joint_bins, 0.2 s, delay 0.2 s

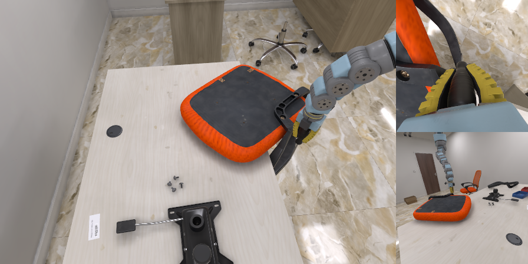R joints 27 25 -17 -6 -11 -17 -55, 707 2 83, 0 0 -100, -92 38 0, 17. Torso joints 427. Base. Camera 839 695 854, 26 -57 -78, -92 -39 -2

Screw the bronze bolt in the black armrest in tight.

125 125 131 132 126 126 124 12 128 128 128 128
